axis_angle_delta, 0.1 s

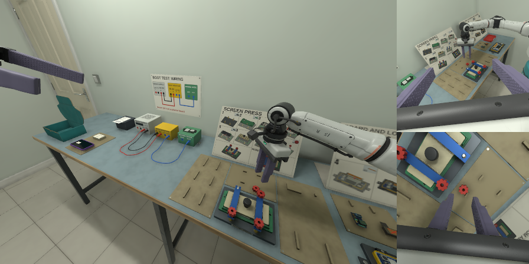R 507 -314 101, 0 0 -100, 100 -5 0, 40. L 463 218 471, 12 -92 -38, -99 -14 3, 128. Base. Camera 160 -12 504, 87 -12 -48, -13 -99 0

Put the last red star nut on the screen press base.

right position: 0.2 -0.2 -0.1; rotation: 0.01 0.00 1.00 2.5
left position: 0.0 0.0 0.0
base: 0.0 0.0 0.0
